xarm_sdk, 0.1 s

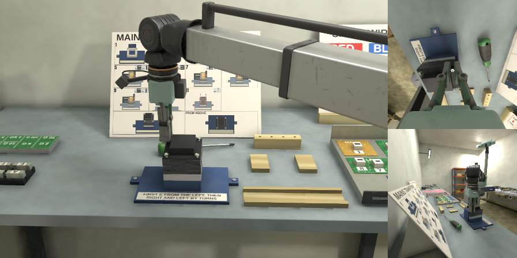R 685 -573 104, 0 0 -100, -9 -100 0, 8. Base. Camera 566 285 505, 6 -91 -41, -100 -6 -2
arm.set_servo_cartesian([684.8, -573.1, 103.7, -179.8, -0.1, -5.2])
arm.set_gripper_position(70)
base.move(0.0, 0.0, 0.0)

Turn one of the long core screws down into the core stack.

arm.set_servo_cartesian([682.9, -578.5, 103.7, -180.1, -0.1, -37.7])
arm.set_gripper_position(1)
base.move(0.1, 0.0, 0.0)
